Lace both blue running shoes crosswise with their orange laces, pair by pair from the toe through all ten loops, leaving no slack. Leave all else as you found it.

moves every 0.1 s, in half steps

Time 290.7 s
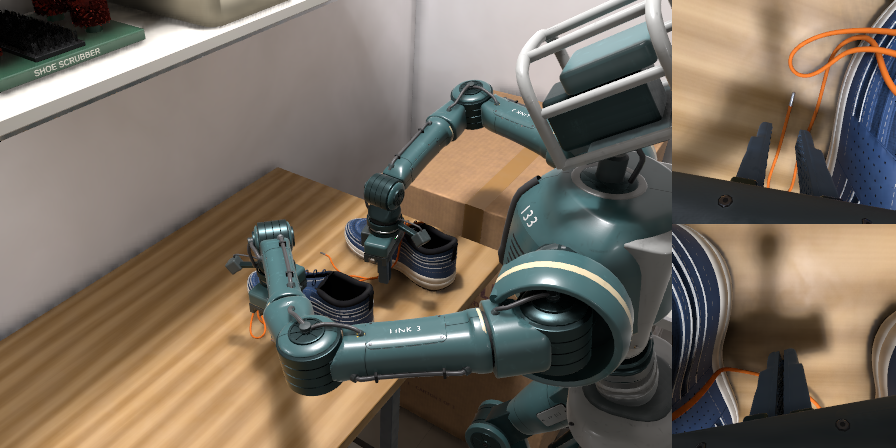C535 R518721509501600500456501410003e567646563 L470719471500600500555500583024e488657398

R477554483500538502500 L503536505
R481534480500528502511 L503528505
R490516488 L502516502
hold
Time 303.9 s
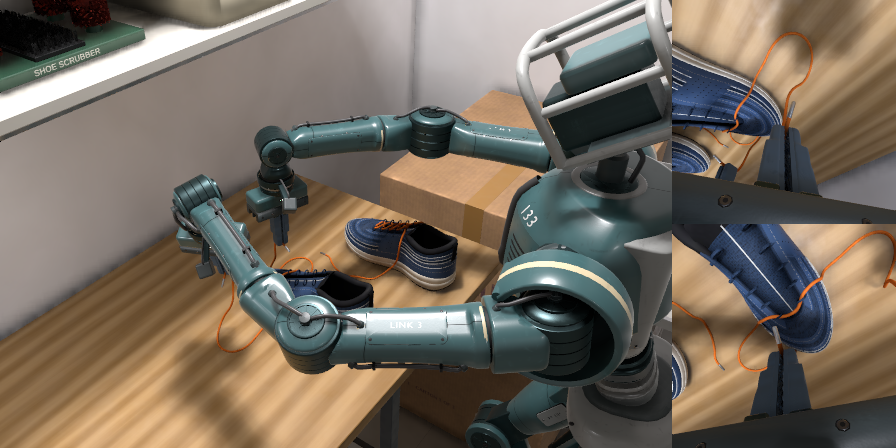C535 R466695509498600502415499448002e540643526 L446687479507592539402499519002e488652402

R498544465497530495500 L518542481535502474500
R500538478498514498500 L518542481535502476500
R498524489 L513530486526502482500
R499510496 L505512493512502492500
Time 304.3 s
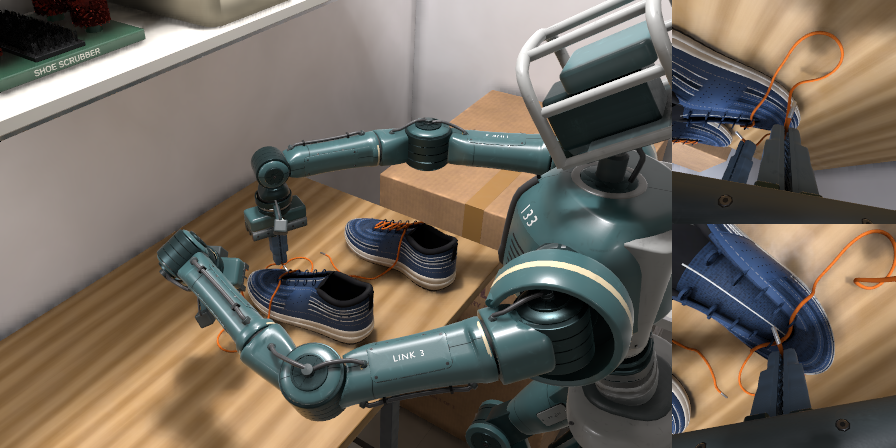C535 R466701504500600500410500457002e539646522 L449694476521579558403510521002e490663391

hold
hold
hold
hold
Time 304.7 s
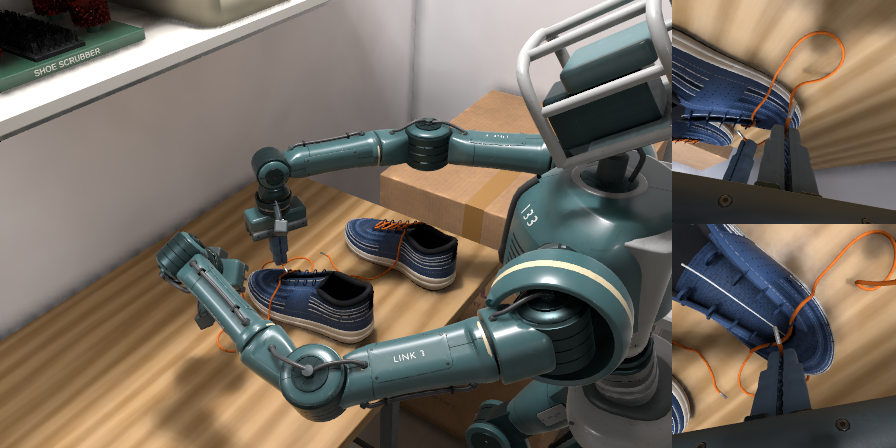C535 R466701504500600500410500457002e539647522 L449694476521579558403510521002e490663391

hold
hold
hold
hold
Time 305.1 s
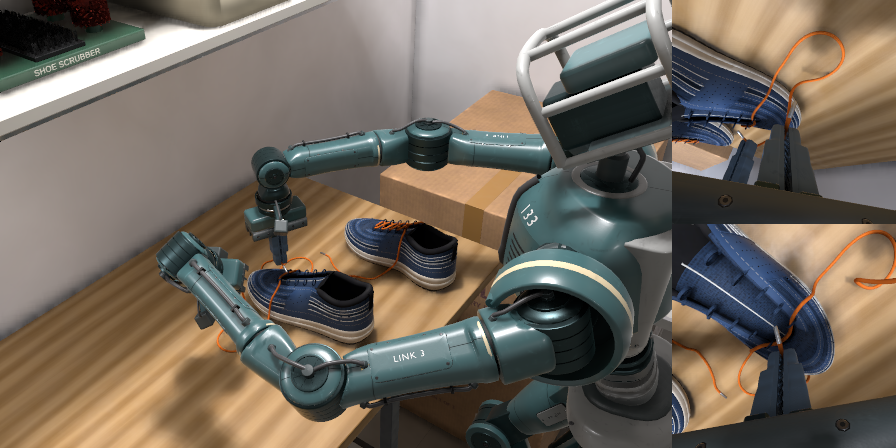C535 R466701504500600500410500457002e539647522 L449694476521579557403510521002e490663391

hold
hold
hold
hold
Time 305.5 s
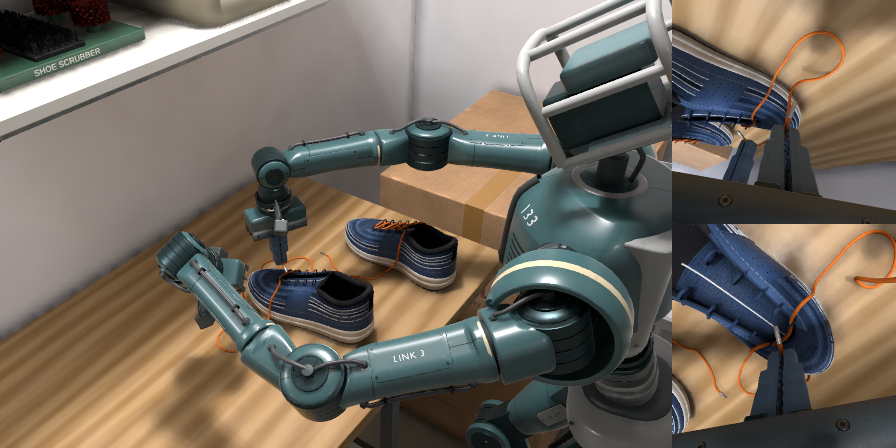C535 R466701504500600500410500457002e539647522 L449694476521579557403510521002e490663391

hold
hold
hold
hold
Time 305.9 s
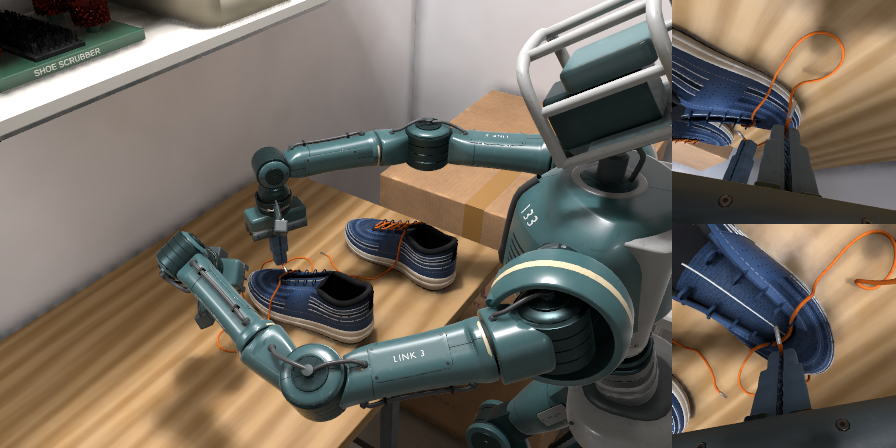C535 R466701504500600500410500457002e539647522 L449694476521579557403510521002e490663391

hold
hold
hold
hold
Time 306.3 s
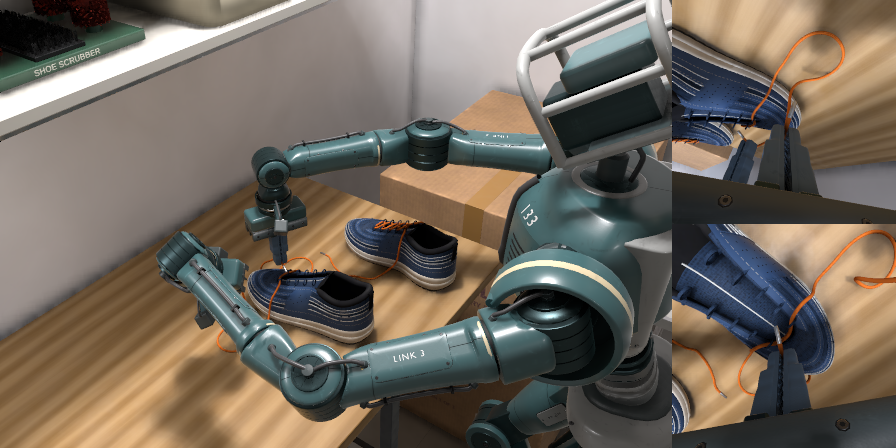C535 R466701504500600500410500457002e539647522 L449694476521579557403510521002e490663391

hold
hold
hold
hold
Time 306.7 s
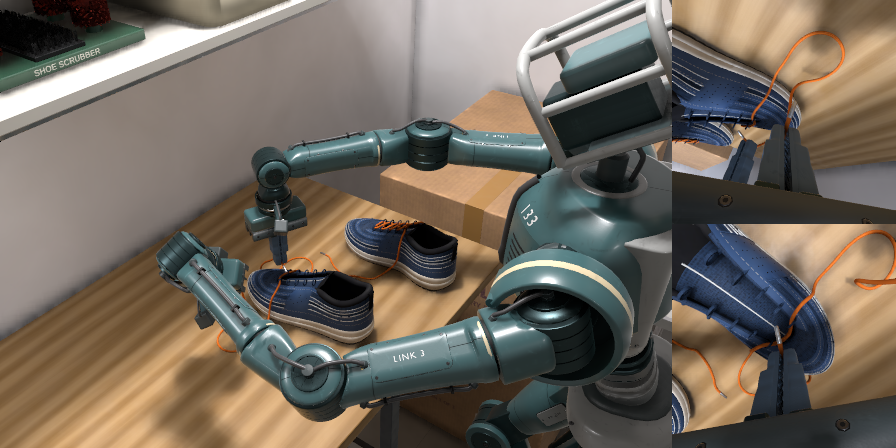C535 R466701504500600500410500457002e539647522 L449694476521579557403510521002e490663391

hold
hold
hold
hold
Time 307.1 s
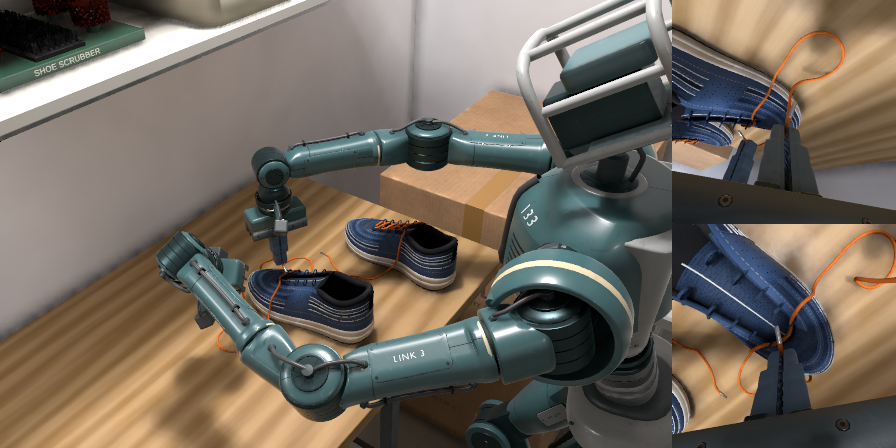C535 R466701504500600500410500457002e539647522 L449694476521579557403510521002e490663391

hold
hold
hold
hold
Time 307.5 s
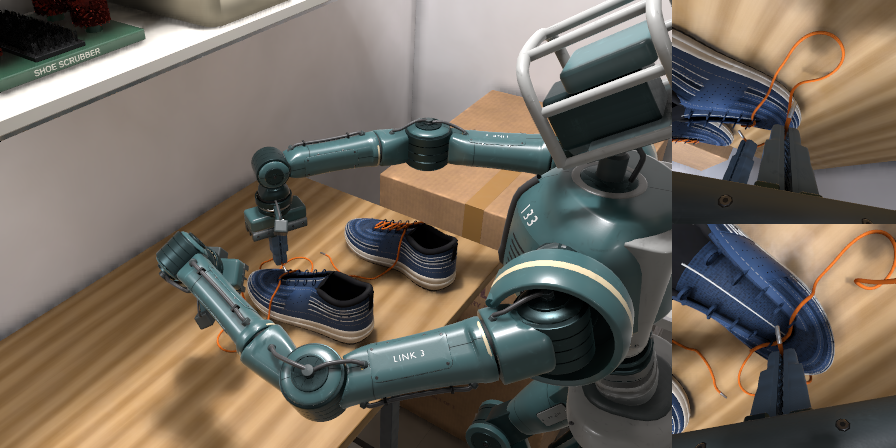C535 R466701504500600500410500457002e539647522 L449694476521579557403510521002e490663391

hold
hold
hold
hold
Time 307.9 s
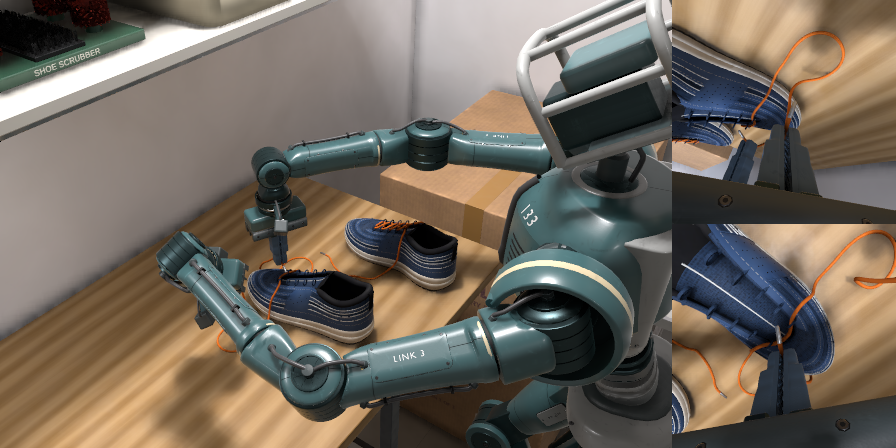C535 R466701504500600500410500457002e539647522 L449694476521579557403510521002e490663391

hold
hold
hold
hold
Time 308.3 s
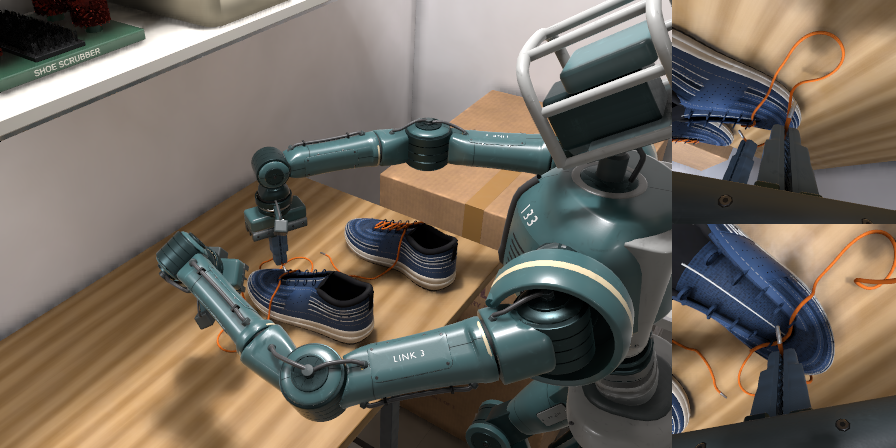C535 R466701504500600500410500457002e539647522 L449694476521579557403510521002e490663391

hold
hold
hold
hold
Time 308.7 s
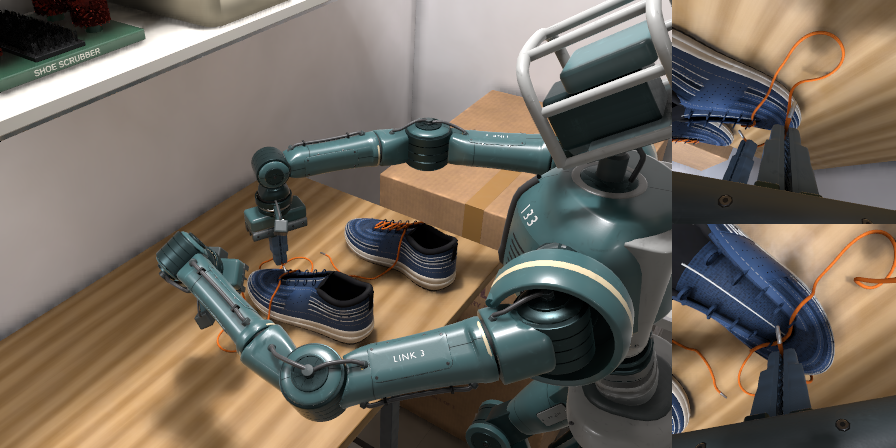C535 R466701504500600500410500457002e539647522 L449694476521579557403510521002e490663391

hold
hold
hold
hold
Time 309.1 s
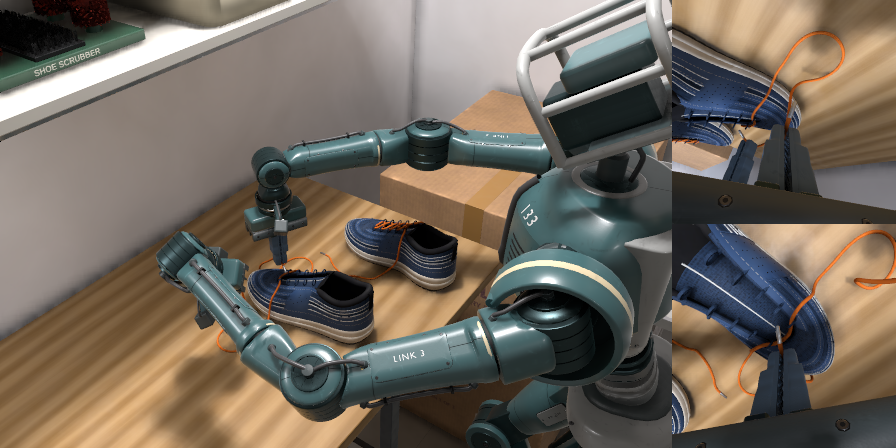C535 R466701504500600500410500457002e539647522 L449694476521579557403510521002e490663391

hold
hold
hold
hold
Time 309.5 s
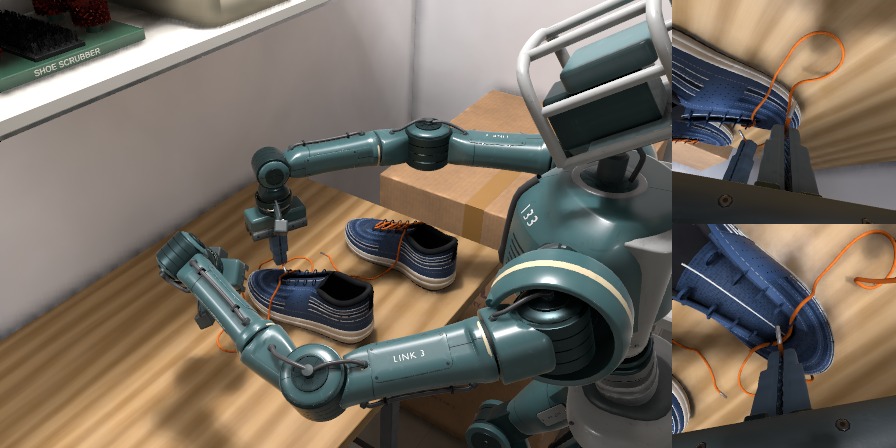C535 R466701504500600500410500457002e539647522 L449694476521579557403510521002e490663391

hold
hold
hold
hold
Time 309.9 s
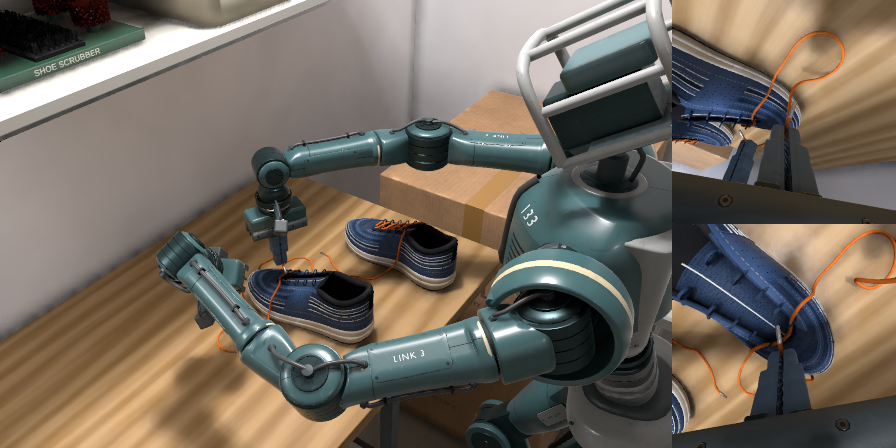C535 R466701504500600500410500457002e539647522 L449694476521579557403510521002e490663391

R500506498504502501500
R499512494509502504500
R498514491511502506500
R499512492511502506500
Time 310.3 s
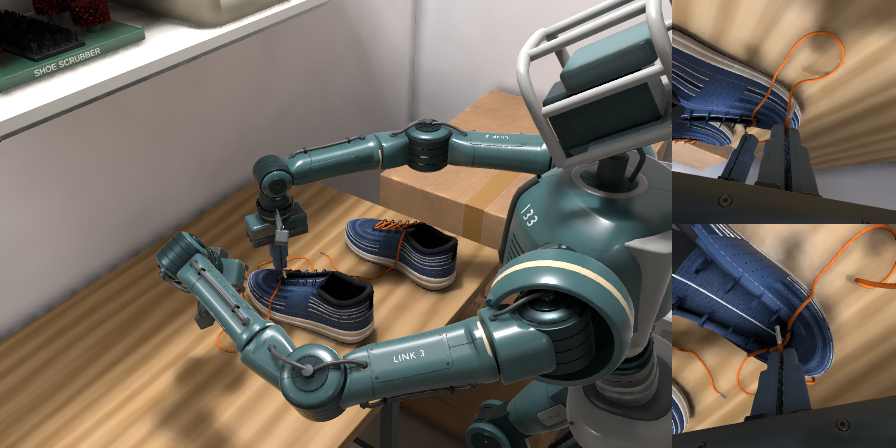C535 R465704503497600507409500458002e539647521 L449694476521579557403510521002e490663391

hold
hold
hold
R498500500
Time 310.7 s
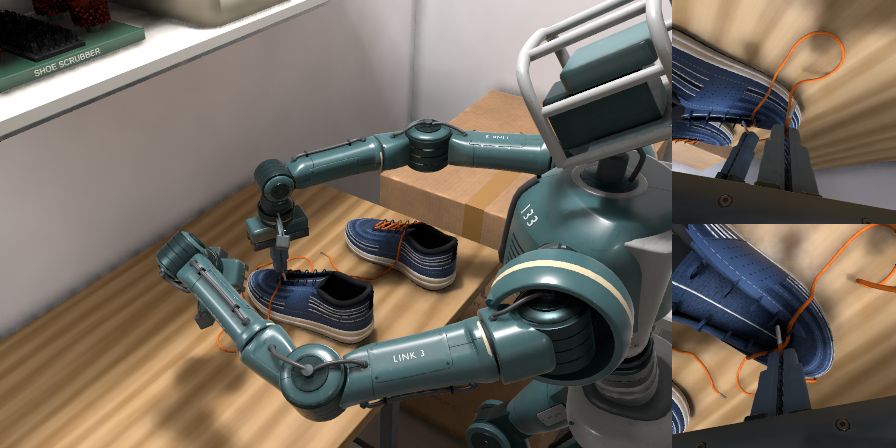C535 R465704503496600509409500458002e539647522 L449694476521579557403510521002e490663391

hold
hold
hold
hold
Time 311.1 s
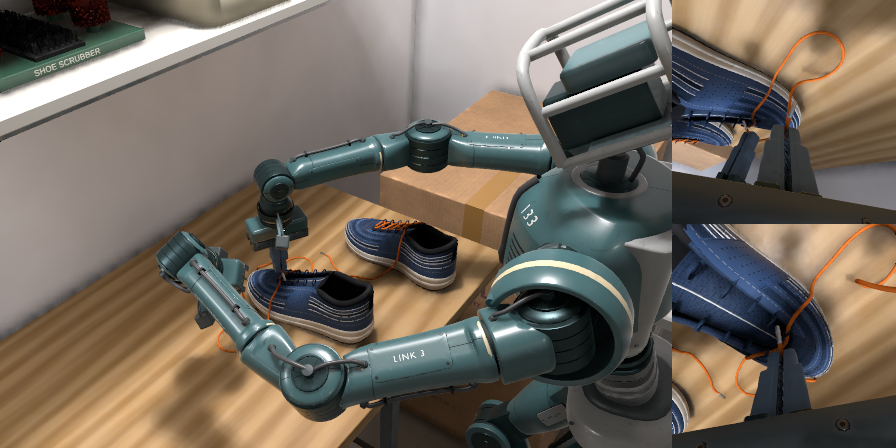C535 R465704503496600509409500458002e539647521 L449694476521579557403510521002e490663391

hold
hold
hold
hold
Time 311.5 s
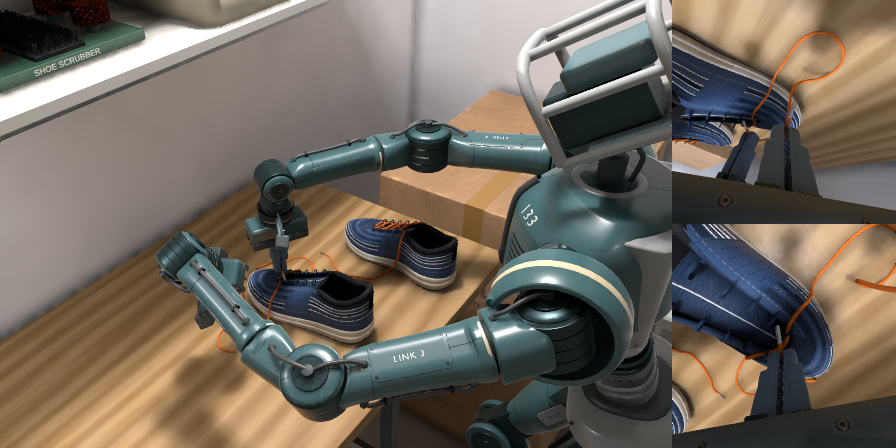C535 R465704503496600509409500458002e539647521 L449694476521579557403510521002e490663391

R502502500496500497500
R504506499495500495500
R507506495494500497500
R510502492
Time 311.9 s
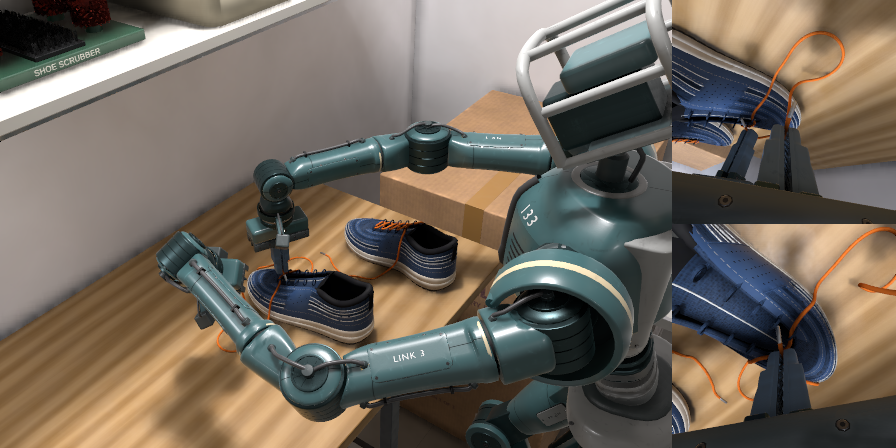C535 R466705502498600506409500458002e539648521 L449694476521579557403510521002e490663391

R507502493
R503504492
hold
R500500498502500500500
